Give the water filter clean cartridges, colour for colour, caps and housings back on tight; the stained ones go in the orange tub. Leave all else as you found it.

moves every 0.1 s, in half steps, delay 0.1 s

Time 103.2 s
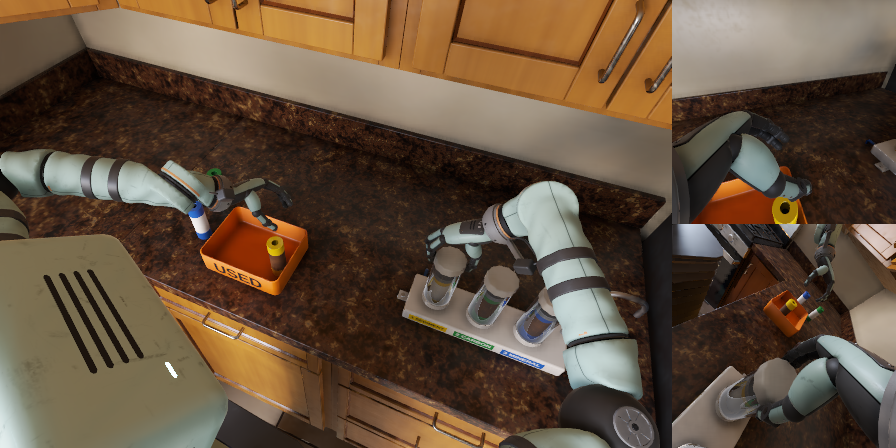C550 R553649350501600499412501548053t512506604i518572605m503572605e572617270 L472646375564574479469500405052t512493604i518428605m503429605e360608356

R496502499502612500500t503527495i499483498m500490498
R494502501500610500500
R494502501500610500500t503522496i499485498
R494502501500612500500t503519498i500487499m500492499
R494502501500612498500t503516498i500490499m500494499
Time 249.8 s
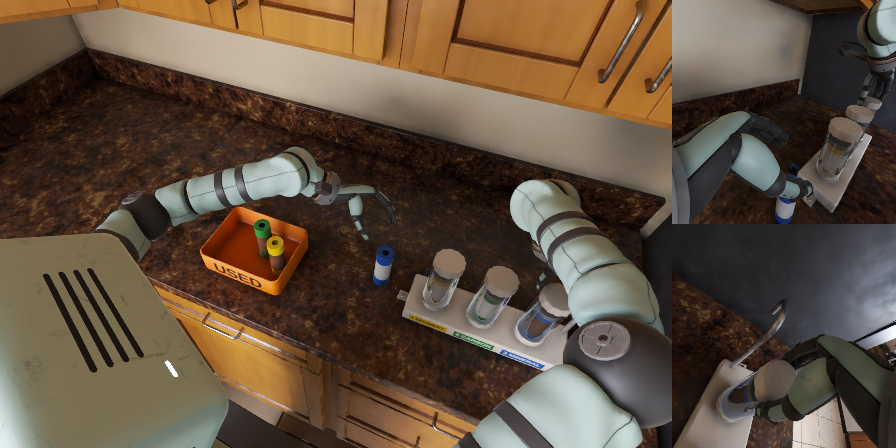C550 R597650332501600501579500439051t514508604i518571605m503572605e560586277 L522647368551564443425500434056t513495605i518426605m504427605e408639365

R495500497500384502500i500484499m501491499e553518399
R495500495500382502500t500522497i500486499m501492499
R495502497500380500500t499520497i500487499
R495502497500380500500t498518498i499488499m500493499
R495502497500384500500t498518498i499489499m500494499
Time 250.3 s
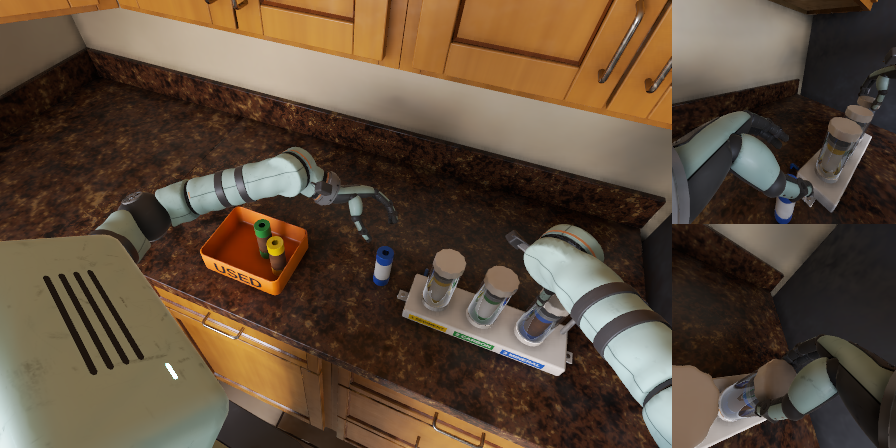C550 R596650332499600500586500552050t515508605i518570606m503571605e573591246 L522647368551565443425500433056t513495605i518426605m504427605e408639365

R495502497500386502500t498516498i499490499
R495502495500388502500
R497502496502390500500
R499500496502388502500t498516498i500489499
R497500496500384502500
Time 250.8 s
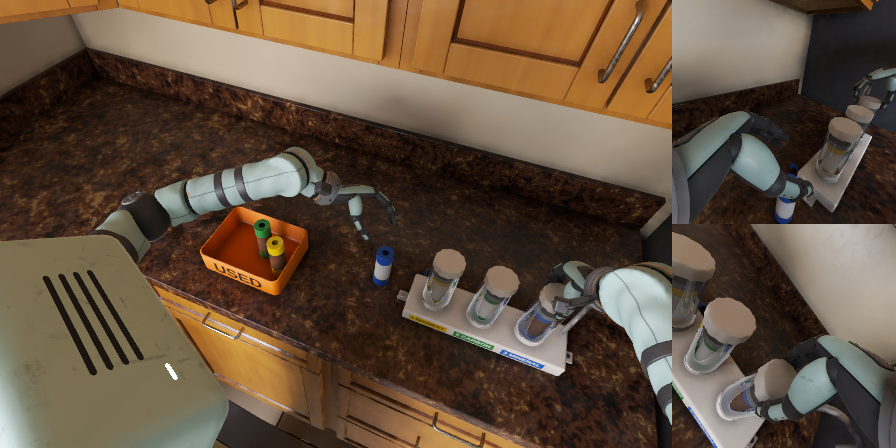C550 R596650331500600499508501600051t515508605i518571605m503571605e576597238 L521647368551565443425500433056t513495605i518426605m504427605e408639365

R496500499502382502500e510564581 Le526494498
R496498499502382502500e500580607
R495500497502416502500
R493502497500464502500t497515498i499490499m500494499
hold
